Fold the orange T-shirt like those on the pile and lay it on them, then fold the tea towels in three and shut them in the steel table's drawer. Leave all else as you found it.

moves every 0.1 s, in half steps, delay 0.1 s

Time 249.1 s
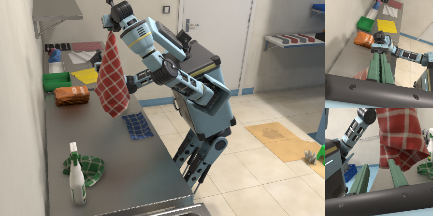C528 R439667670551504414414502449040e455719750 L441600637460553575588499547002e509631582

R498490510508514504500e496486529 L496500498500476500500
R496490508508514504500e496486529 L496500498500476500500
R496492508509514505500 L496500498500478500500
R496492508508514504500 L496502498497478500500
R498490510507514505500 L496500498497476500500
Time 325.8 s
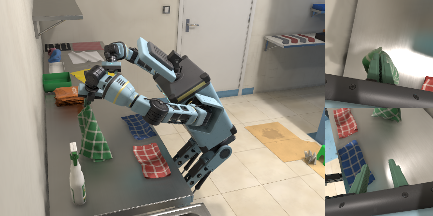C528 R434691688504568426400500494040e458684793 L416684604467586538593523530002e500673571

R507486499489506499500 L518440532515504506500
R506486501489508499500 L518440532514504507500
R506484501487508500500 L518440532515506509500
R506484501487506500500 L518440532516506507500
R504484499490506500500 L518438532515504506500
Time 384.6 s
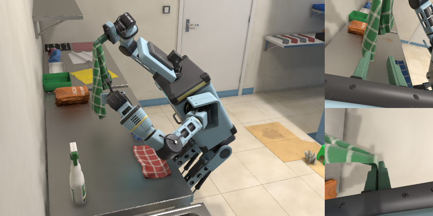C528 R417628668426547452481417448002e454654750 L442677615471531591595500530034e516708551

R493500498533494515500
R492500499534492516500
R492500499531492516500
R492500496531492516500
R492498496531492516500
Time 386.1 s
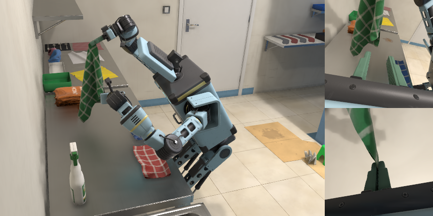C528 R412627667415546474527494404002e459648742 L442677615471531591595500530034e516708551

R500498500530484512500
R500500500532484510500
R500500500530484509500
R500500500530482509500
R500500500529484510500
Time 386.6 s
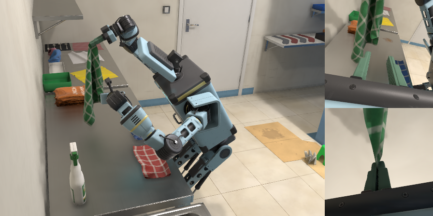C528 R412627667415545473540524412002e459648742 L442677615471531591595500530034e516708551

R500500500529484510500
R500500500530484509500
R501500502530484509500
R500500500529484510500
R500500500529484510500
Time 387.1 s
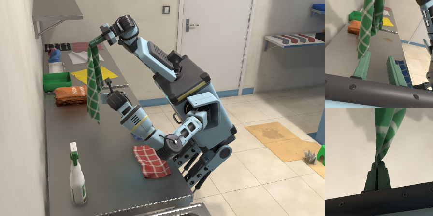C528 R412627667415545473548548427002e460647743 L442677615471531591595500530034e516708551

R500500500528484508500
R500498500518490506500
hold
hold
hold
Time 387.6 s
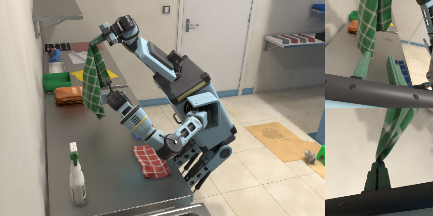C528 R412627667415545473551560438002e460647743 L442677615471531591595500530034e516708551

hold
hold
hold
hold
hold
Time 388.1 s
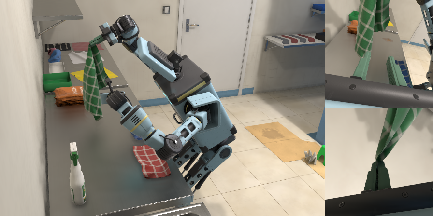C528 R412627667415545473551559438002e460647743 L442677615471531591595500530034e516708551

hold
hold
hold
hold
hold
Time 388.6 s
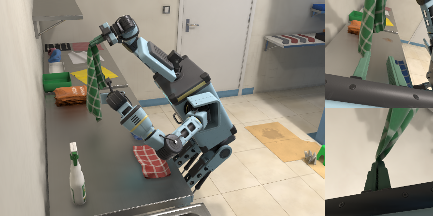C528 R412627667415545473551559438002e460647743 L442677615471531591595500530034e516708551

hold
hold
hold
hold
hold
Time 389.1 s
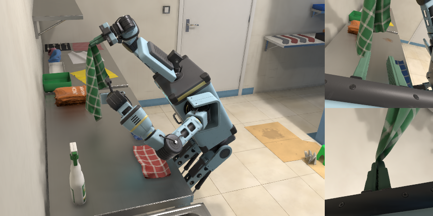C528 R412627667415545473551559438002e460647743 L442677615471531591595500530034e516708551

hold
hold
hold
hold
hold
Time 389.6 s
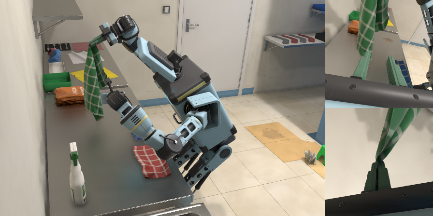C528 R412627667415545473551559438002e460647743 L442677615471531591595500530034e516708551

hold
hold
hold
hold
hold
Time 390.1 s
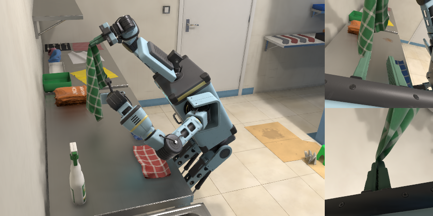C528 R412627667415545473551559438002e460647743 L442677615471531591595500530034e516708551

hold
hold
hold
hold
hold
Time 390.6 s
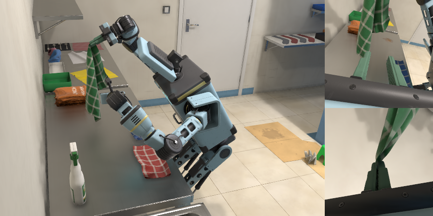C528 R412627667415545473551559438002e460647743 L442677615471531591595500530034e516708551

hold
hold
hold
hold
hold
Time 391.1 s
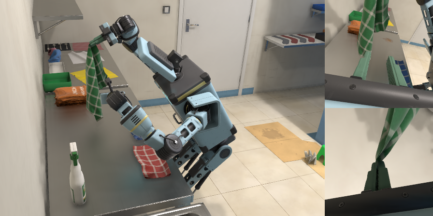C528 R412627667415545473551559438002e460647743 L442677615471531591595500530034e516708551

hold
hold
hold
hold
hold
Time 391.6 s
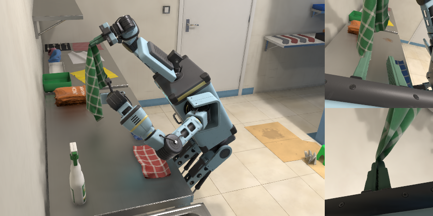C528 R412627667415545473551559438002e460647743 L442677615471531591595500530034e516708551

hold
hold
hold
hold
hold
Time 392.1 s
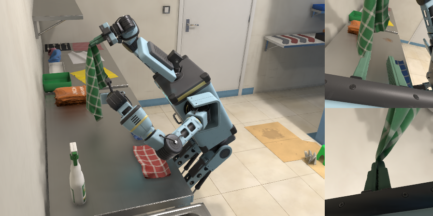C528 R412627667415545473551559438002e460647743 L442677615471531591595500530034e516708551

hold
hold
hold
hold
hold
R493500495 L500502510500488500516
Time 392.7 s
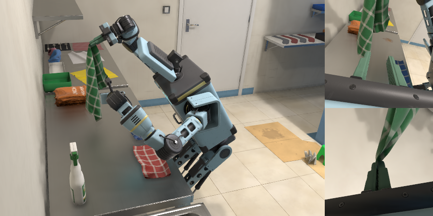C528 R412627667415545473551559438002e460647743 L442677615471531591595500530034e516708551

R487500487501500502500 L498502520500476500500
R485502484500502503500 L498504523501470502500
R484500487 L498504523501470502500
R484500487500502503500 L501504523500470500500
R484500487 L501502523500470500500
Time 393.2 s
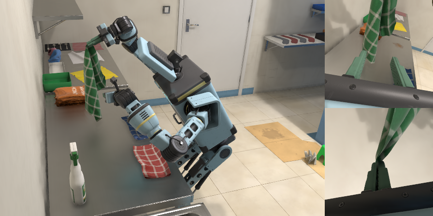C528 R408627663414544474549560437002e460647739 L441678621449531580584500554050e523707547

R484500487498502504500 L499502521501470502500
R484500487 L499502521501470502500
R483500486e505498488 L501504523500470500500
R483500486500500503500 L501502523500470500500e507472496
R484500487498502504500 L501502520500472500500e500474500
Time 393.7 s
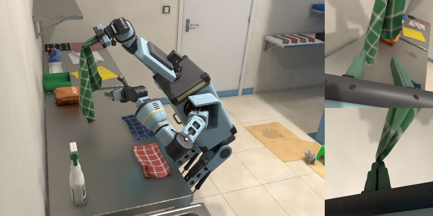C528 R403627659413542475547560436002e460647736 L441679627428530563566500575050e527701545

R484500487 L501502520501472502500e494474505
R484500487500502503500 L501504520501470502500e484482508
R486498486500502503500 L499502521500470500510e470482514
R489502486 L491504520500470500500e458480521
R493498488498502501500 L484502521501470502500
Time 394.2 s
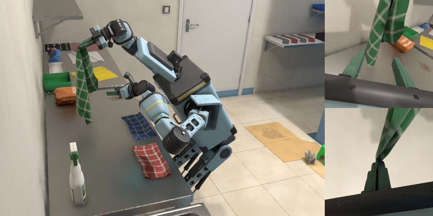C528 R399627656411540476545561434002e460648731 L441680632414529541543501590060e521695548

R495500491 L481502524501470502500
R495502491 L482502525500470500500
R495500488500500503500 L482502525500470500500
R495500488500502503500 L481502524500470500500
R495500488498502501500 L481502524500470500500
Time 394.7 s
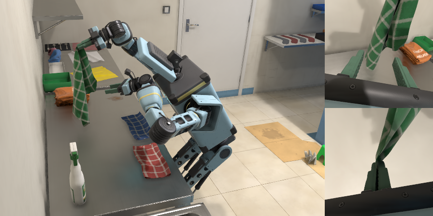C528 R398627653411538477543561433002e461648728 L435680639406529516517501599060e505689560

R495500488 L482502522500470503500
R495500488 L483504524500470503500
R494500489498502501500 L483504524500472500500
R494500489 L483502524500472500500e462466564
R495500488 L485502523500470500500e469456569
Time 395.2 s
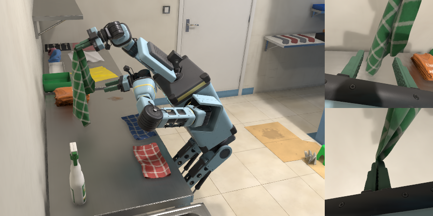C528 R396627649410538478542560432002e462648724 L430681646405528487487501599060e492682577

R495500488498502501500 L486502524500470500500e476450569
R495500488 L485504525498472501500e483448571
R494500489 L486502524498472501500e486454571
R497500490500502503500 L486502524500470500500e488458574
R497498490 L486502524500470500500e491462577
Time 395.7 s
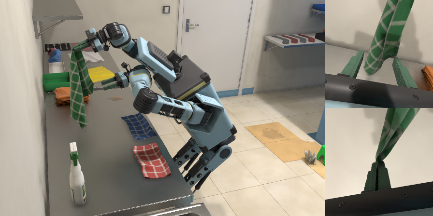C528 R395627646410537479541560431002e463649720 L426682652411527463462501593060e487669596

R495498488 L486504524501472502500e495466576
R495500488e499510480 L487504526501472502500e498470579
R495500488498502501500e496512480 L489502524500472500500e501474580
R494500489 L489502524500472500500e500482582
R497500490 L489502522498476501500e500492570
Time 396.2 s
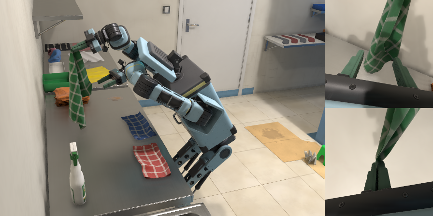C528 R394627643409536479540559430002e463650715 L423682658424526441438500579060e487662618

R500500500 L500500500500500500500
hold
hold
hold
hold
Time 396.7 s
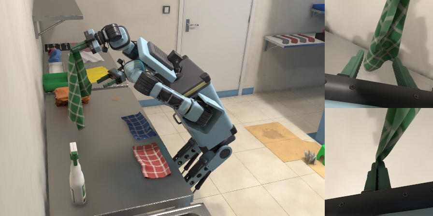C528 R394627643409536479539559430002e463650715 L423682658424526440438500579060e487661618

hold
hold
hold
hold
hold
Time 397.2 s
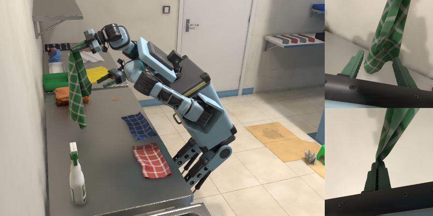C528 R394627643409536479539559430002e463650715 L423682658424526441438500579060e487661618

hold
hold
hold
hold
hold
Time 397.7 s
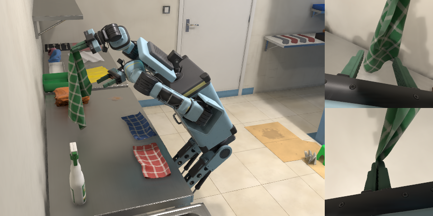C528 R394627643409536479539559430002e463650715 L423682658424526441438500579060e487661618

hold
hold
hold
hold
hold
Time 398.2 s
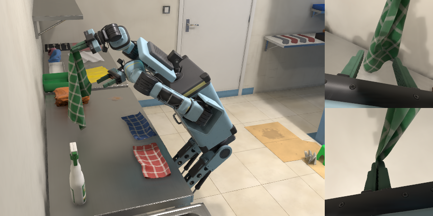C528 R394627643409536479539559430002e463650715 L423682658424526441438500579060e487661618

hold
hold
hold
hold
hold
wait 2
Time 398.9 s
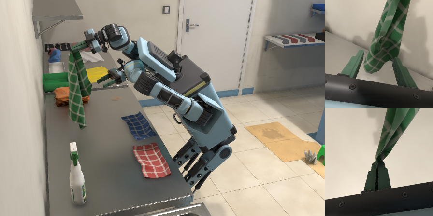C528 R394627643409536479539559430002e463650715 L423682658424526441438500579060e487661618

hold
hold
hold
hold
hold
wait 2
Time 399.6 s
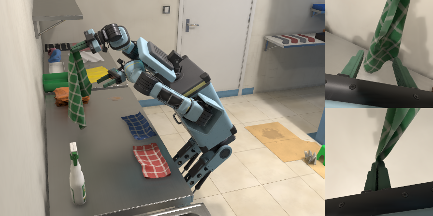C528 R394627643409536479539559430002e463650715 L423682658424526441438500579060e487661618

hold
hold
hold
hold
hold
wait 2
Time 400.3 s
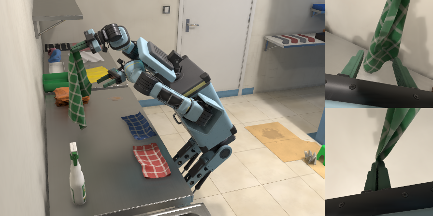C528 R394627643409536479539559430002e463650715 L423682658424526441438500579060e487661618

hold
hold
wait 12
L499500498500500500490
L492502494
L485506489
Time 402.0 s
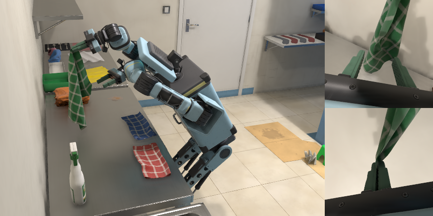C528 R394627643409536479539559430002e463650715 L422682658424526441438500579050e487661618

L482508484e503494495
L482506484e506490495
L480504485e502496493
L481506487
L490504490
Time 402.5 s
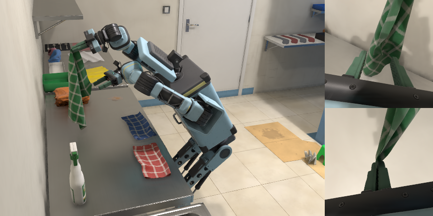C528 R394627643409536479539559430002e463650715 L417684654424526441438500579050e487660616

L497502497
hold
hold
hold
L492504494500500500492
L483506488
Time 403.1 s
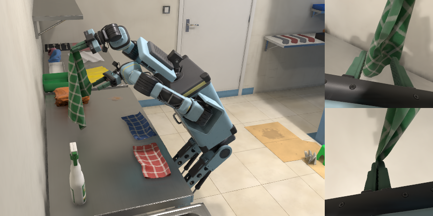C528 R394627643409536479539559430002e463650715 L416685653424526441438500579046e487661615

L477508485
L475510482
L476512481
L476510481
L478508482
